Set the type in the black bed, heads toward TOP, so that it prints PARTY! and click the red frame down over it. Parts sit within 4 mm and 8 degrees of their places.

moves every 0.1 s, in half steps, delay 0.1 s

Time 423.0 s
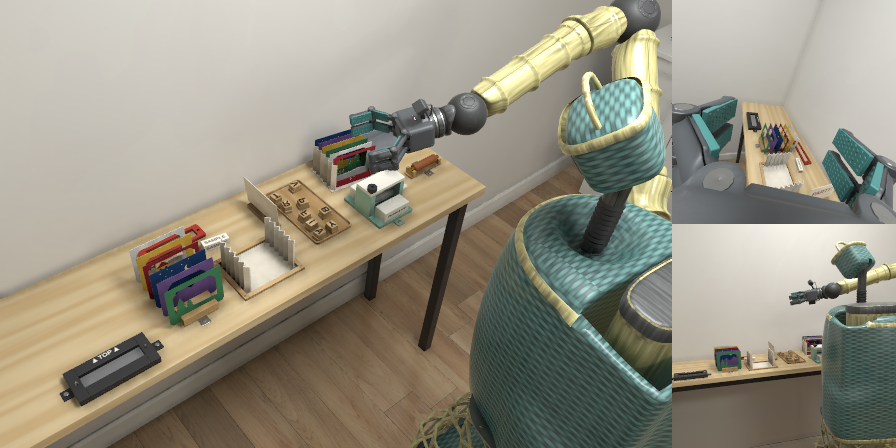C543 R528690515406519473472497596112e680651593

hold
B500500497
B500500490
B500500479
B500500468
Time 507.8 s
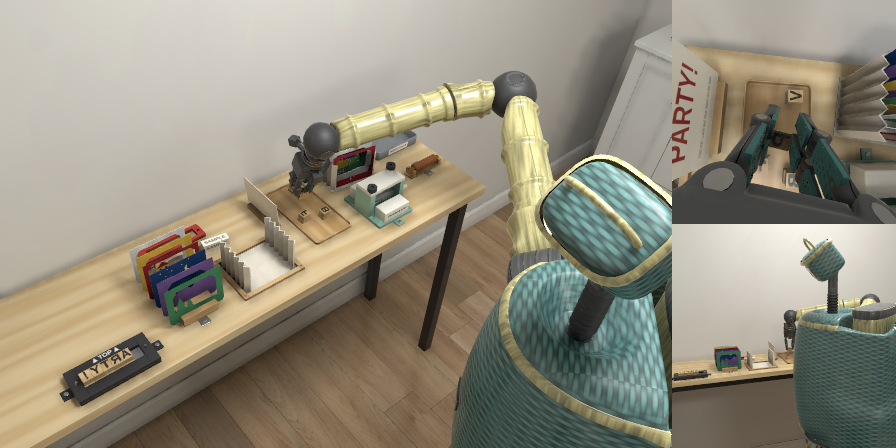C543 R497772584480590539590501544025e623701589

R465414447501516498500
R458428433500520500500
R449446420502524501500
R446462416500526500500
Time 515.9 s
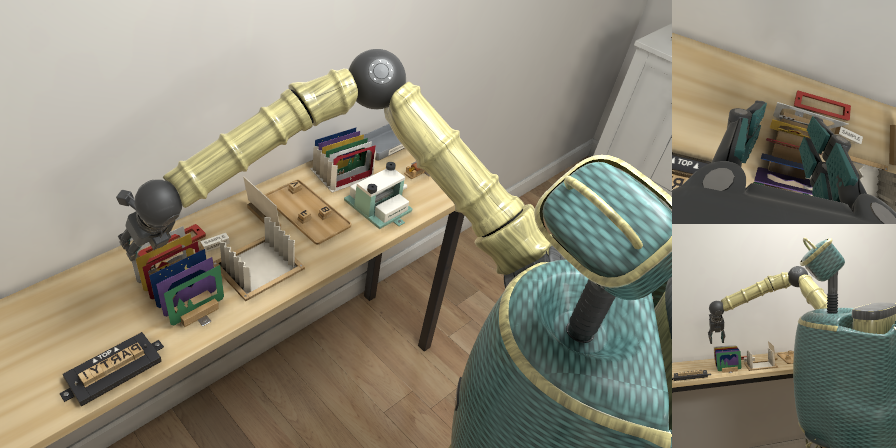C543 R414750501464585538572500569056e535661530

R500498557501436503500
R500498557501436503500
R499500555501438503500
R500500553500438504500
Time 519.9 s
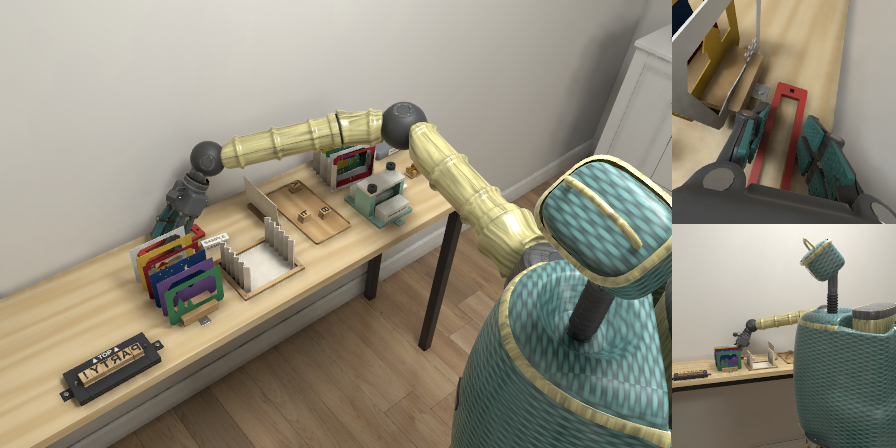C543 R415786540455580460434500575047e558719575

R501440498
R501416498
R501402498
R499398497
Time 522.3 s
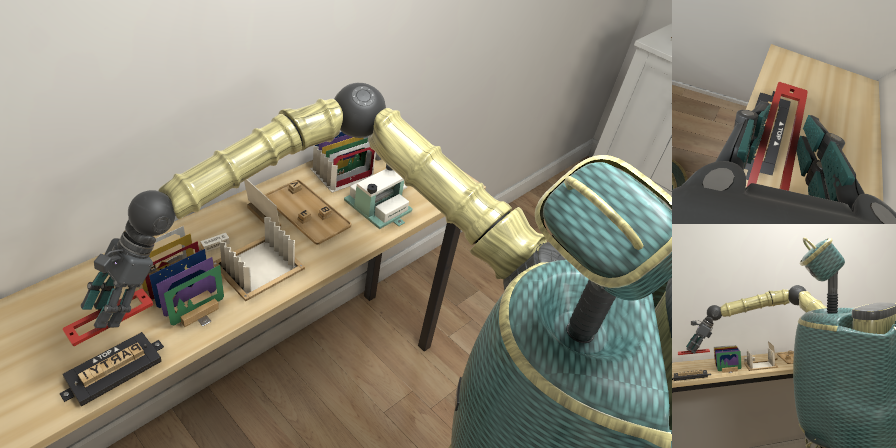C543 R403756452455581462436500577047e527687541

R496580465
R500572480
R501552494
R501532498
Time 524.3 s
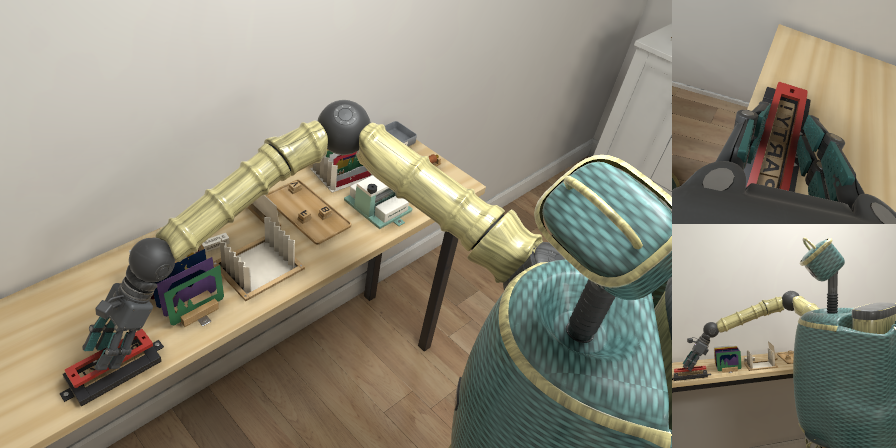C543 R402776445454581462436500577047e520695535

R500510500
R501508498
R501508498
R500508500
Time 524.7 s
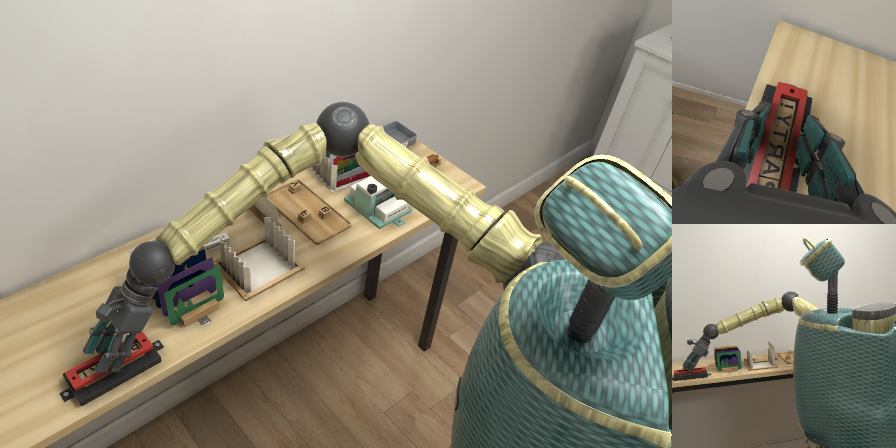C543 R402779445454581462437500577047e519696535

R502508501
R502508501
R500508500
R500508500
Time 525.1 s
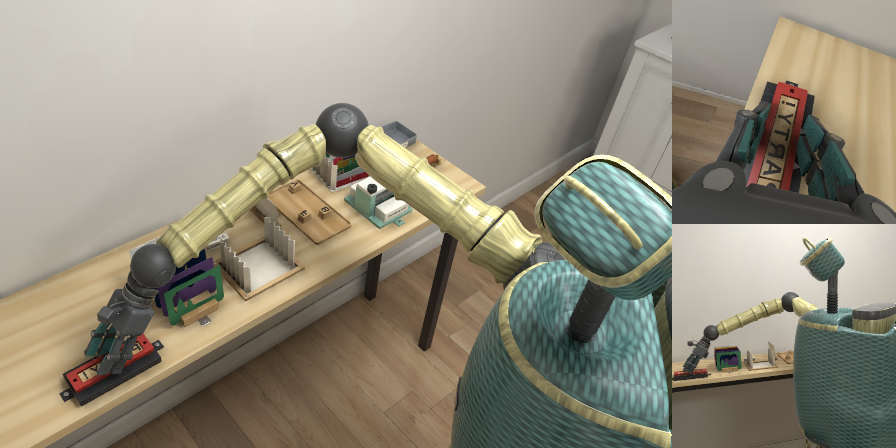C543 R402781445454581462437500577047e519697535

R501508498
hold
R500504500
hold
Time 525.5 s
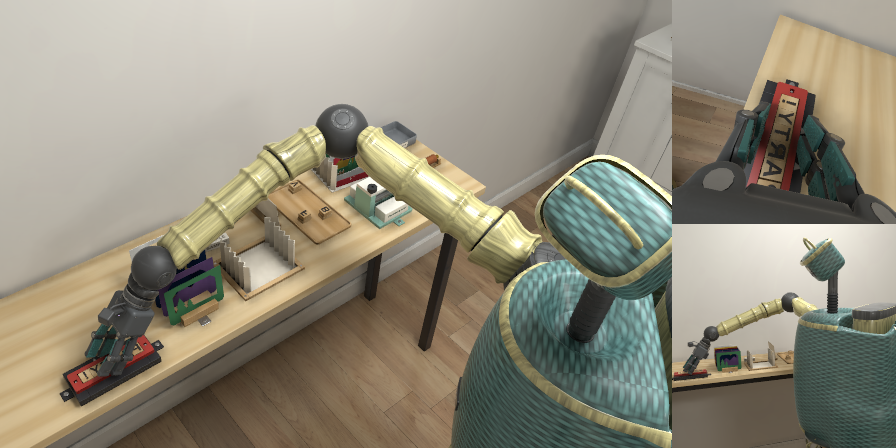C543 R402782445454580462437500577047e519697535

hold
R500508500
R498512499
R499518497
R497526497
R497532497
R497538497
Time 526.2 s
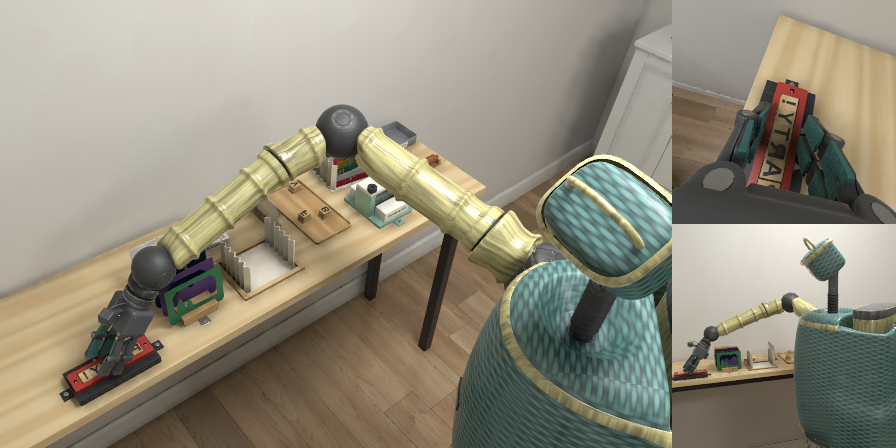C543 R402782445454580462437500577047e519698535

R497540497
hold
R496530498
R496522498
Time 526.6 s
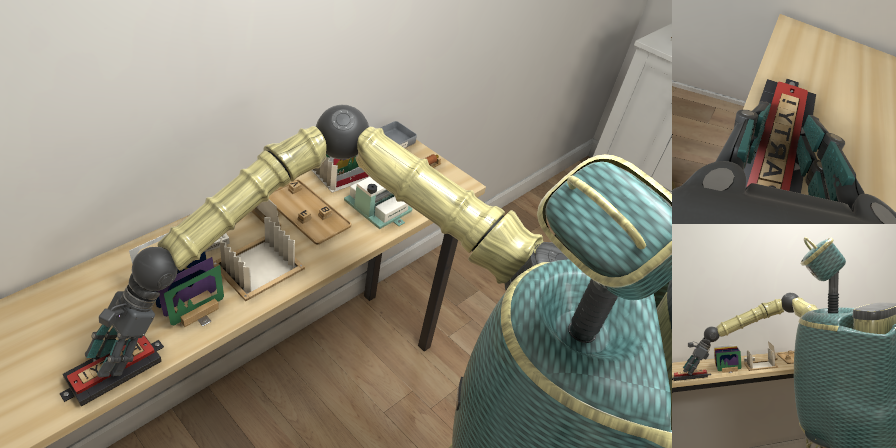C543 R402782445454580462437500577047e519698535

R498512499
R498504499500500500500
R498502499
hold
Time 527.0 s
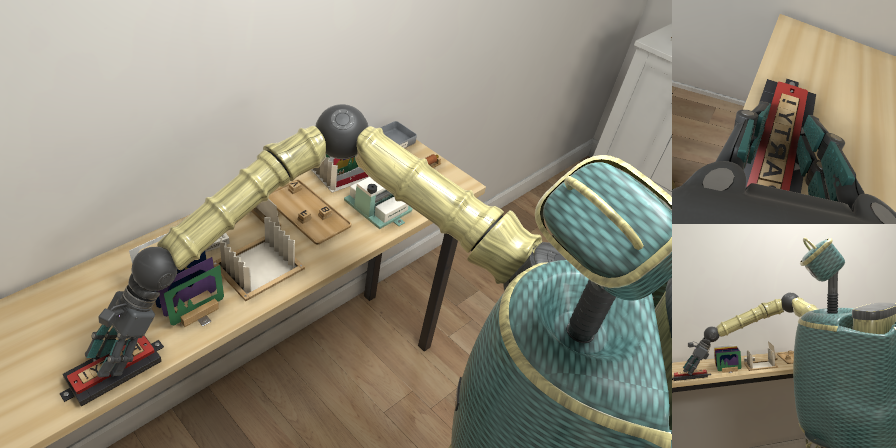C543 R402782445454580462437500577047e519698535

hold
R498500499
R500498500
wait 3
R500498500500500500511
R500496500
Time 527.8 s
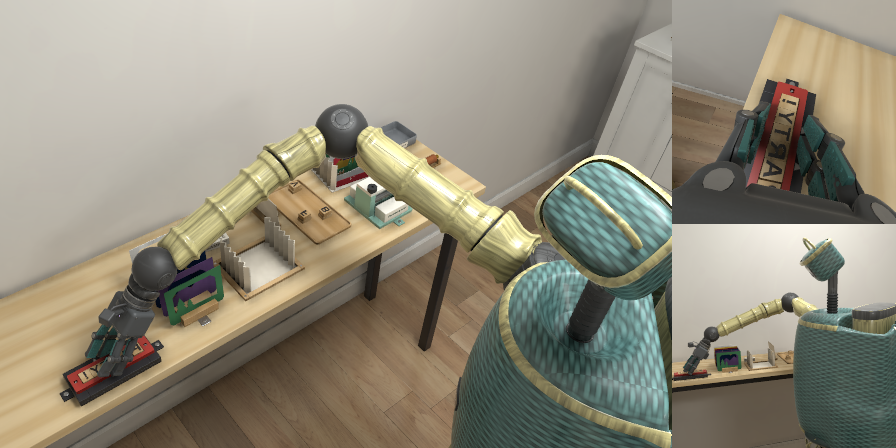C543 R402782445454580462437500577051e519697535

R500486500
R501470498
R503440499
R506414501
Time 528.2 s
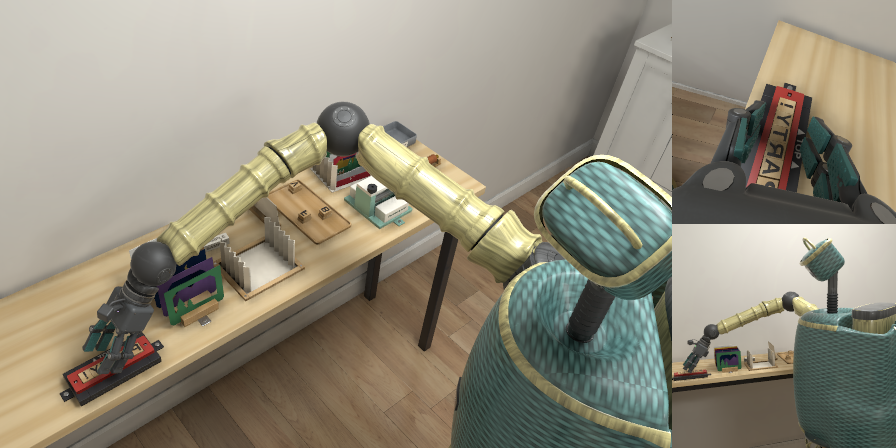C543 R402777445454580462437500577058e520696536

R514400504e527448508
R525406507
R547434512
R561466516
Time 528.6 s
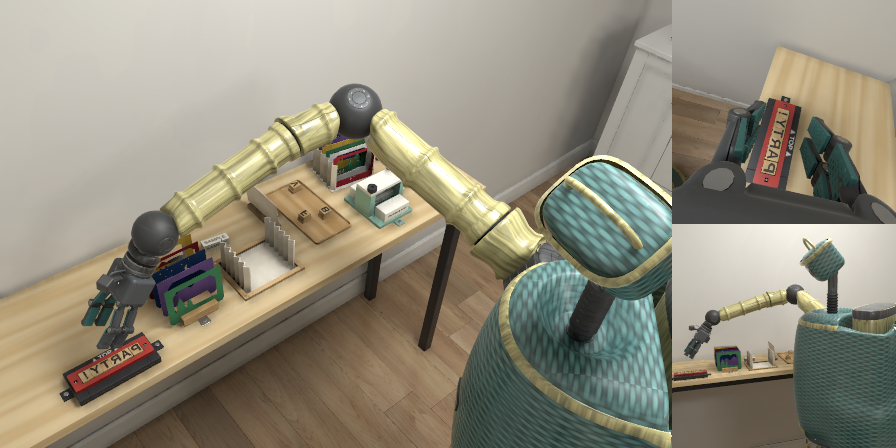C543 R406757446453580462437500577058e525686538

R553488515
R533498509
R514502502
R504502500
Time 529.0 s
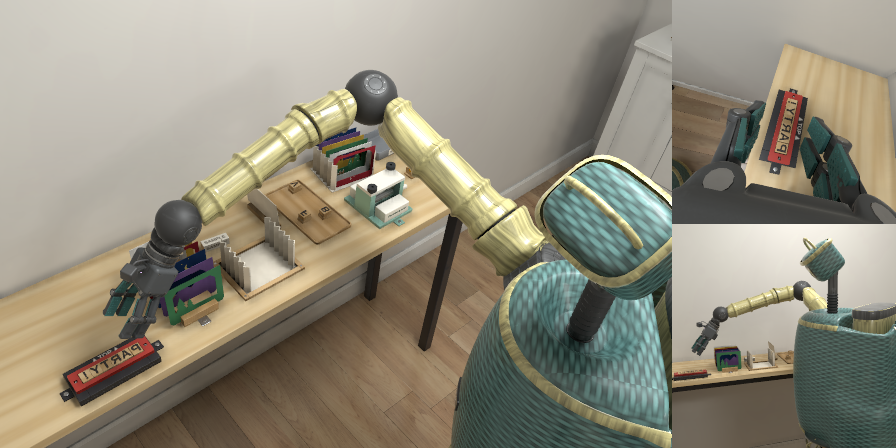C543 R416755449453580462437500577058e533681544

hold
hold
hold
hold
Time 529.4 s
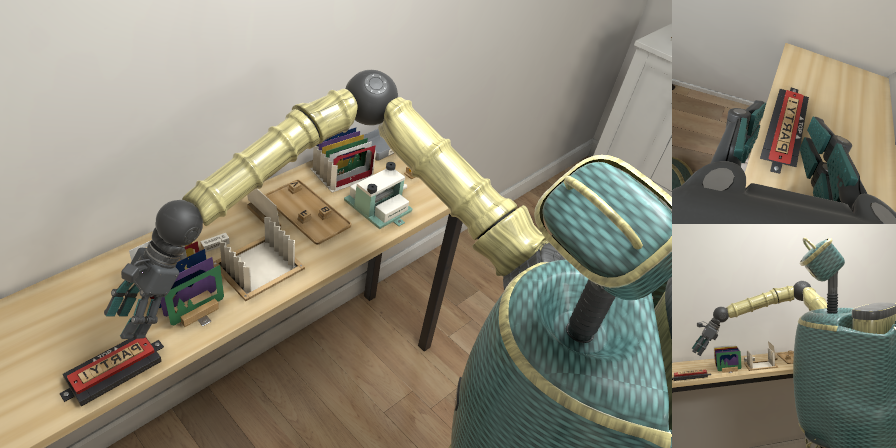C543 R416755449454580462437500577058e533681544

hold
hold
hold
hold
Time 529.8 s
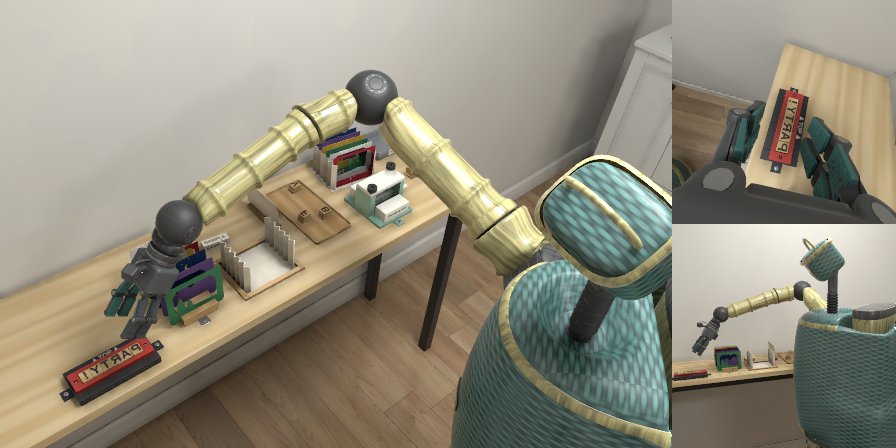C543 R416755449454580462437500577058e533681544

done
